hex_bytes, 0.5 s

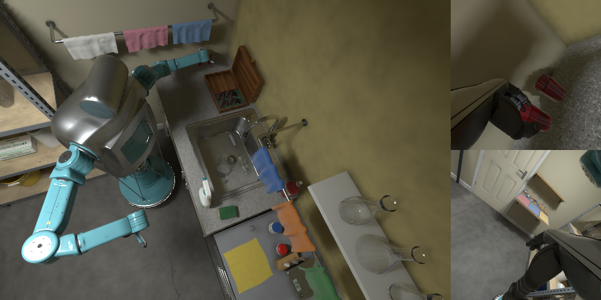R -288 1086 48, 0 100 0, -98 0 -21, 96, tips 15 -12 123, 21 106 124, 4 106 125. L 2 1226 1250, -15 97 20, 3 20 -98, 34, tips 15 -20 124, 22 -70 126, 4 -69 125. Base. Camera 1278, 14 91 40, 99 -15 0

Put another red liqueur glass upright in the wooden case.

80080080080080080000080080080080080080080080080084E90A63380E80B80ACC0800800800800800800800800800800800800
